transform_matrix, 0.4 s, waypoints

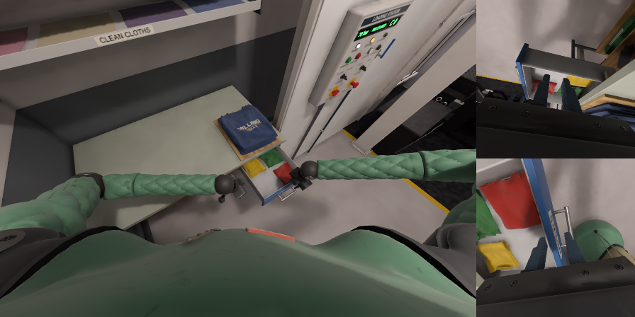R 481 -322 811, 8 5 -100, -85 -52 -10, 33. L 443 -30 856, 27 -42 -87, 85 53 0, 22. Base. Head 0 58. Camera 129 -3 1665, 52 0 -85, 0 -100 0
right matrix: 0.525 -0.847 0.085 0.481 -0.851 -0.523 0.050 -0.322 0.002 -0.098 -0.995 0.811; gripper: 0.033
left matrix: -0.458 0.848 0.266 0.443 0.734 0.529 -0.425 -0.030 -0.501 0.001 -0.865 0.856; gripper: 0.022
base: 0.000 0.000 0.000
head: -0.002 1.013

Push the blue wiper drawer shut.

right matrix: 0.525 -0.843 0.118 0.441 -0.851 -0.520 0.074 -0.320 -0.001 -0.139 -0.990 0.772; gripper: 0.027
left matrix: -0.457 0.848 0.266 0.443 0.734 0.529 -0.425 -0.030 -0.501 0.001 -0.865 0.856
head: -0.003 1.010
